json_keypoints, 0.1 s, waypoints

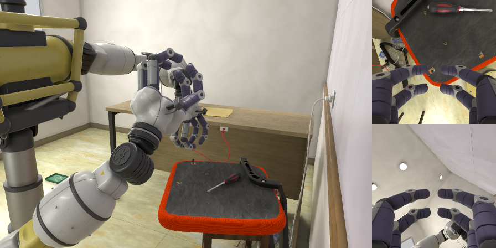R 595 84 1210, 11 72 69, 62 49 -61, 19, tips 29 -23 211, 29 22 211, -29 22 210, -29 -22 210. L 506 532 778, 17 7 -98, -33 -94 -12, 34, tips 29 30 211, 29 -29 211, -29 -29 211, -29 30 211. Camera 888 -740 1274, -30 91 -28, 95 32 1
{"right": {"points": [581.3, -2.5, 1127.8, 582.4, 74.2, 1222.2, 606.7, 93.5, 1198.1], "thumb": [29.5, -22.6, 210.7], "index": [29.5, 22.3, 210.8], "middle": [-29.5, 21.8, 210.4], "ring": [-29.5, -22.0, 210.4]}, "left": {"points": [485.3, 524.3, 896.3, 496.9, 507.2, 775.1, 514.6, 557.3, 781.6], "thumb": [29.5, 30.0, 210.8], "index": [29.5, -29.2, 210.8], "middle": [-29.5, -29.1, 210.5], "ring": [-29.5, 29.6, 210.7]}}

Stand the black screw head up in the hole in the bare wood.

{"right": {"points": [581.5, -2.4, 1127.7, 582.8, 74.2, 1222.1, 607.0, 93.5, 1198.0], "thumb": [29.5, -22.5, 210.7], "index": [29.5, 22.6, 211.0], "middle": [-29.5, 22.6, 210.3], "ring": [-29.5, -22.0, 210.3]}, "left": {"points": [465.0, 516.5, 915.8, 485.2, 502.0, 795.4, 502.3, 551.7, 804.1], "thumb": [29.5, 29.9, 210.9], "index": [29.5, -29.1, 210.7], "middle": [-29.5, -29.2, 210.4], "ring": [-29.5, 29.8, 210.6]}}
